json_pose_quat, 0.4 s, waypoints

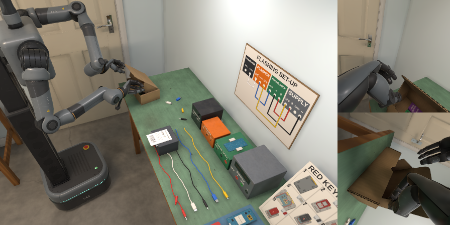R 556 -213 107, 93 -27 -24, 30 95 8, 0, tips 15 33 123, 23 47 124, 6 47 122, -12 35 113. L 512 -42 170, 75 -24 -62, -41 -90 -14, 36, tips 17 -23 124, 26 -76 124, 6 -74 125, -15 -76 121. Base. Camera 73 -1282 990, 39 62 -68, 84 -54 0
{"right": {"position": [0.556, -0.213, 0.107], "rotation": [0.612, 0.143, 0.775, -0.064], "gripper": 0.000, "thumb": [0.015, 0.033, 0.123], "index": [0.023, 0.047, 0.124], "middle": [0.006, 0.047, 0.122], "ring": [-0.012, 0.035, 0.113]}, "left": {"position": [0.512, -0.042, 0.170], "rotation": [0.031, 0.872, -0.218, 0.437], "gripper": 0.036, "thumb": [0.017, -0.023, 0.124], "index": [0.026, -0.076, 0.124], "middle": [0.006, -0.074, 0.125], "ring": [-0.015, -0.076, 0.121]}, "base": [0.000, 0.000, 0.000]}

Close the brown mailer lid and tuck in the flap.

{"right": {"position": [0.556, -0.213, 0.102], "rotation": [0.603, 0.143, 0.782, -0.063], "thumb": [0.020, 0.057, 0.114], "index": [0.022, 0.033, 0.117], "middle": [0.006, 0.044, 0.120], "ring": [-0.013, 0.046, 0.121]}, "left": {"position": [0.492, -0.052, 0.201], "rotation": [0.012, 0.862, -0.349, 0.369], "gripper": 0.085, "thumb": [0.017, 0.003, 0.124], "index": [0.029, -0.099, 0.125], "middle": [0.006, -0.098, 0.125], "ring": [-0.017, -0.100, 0.121]}}
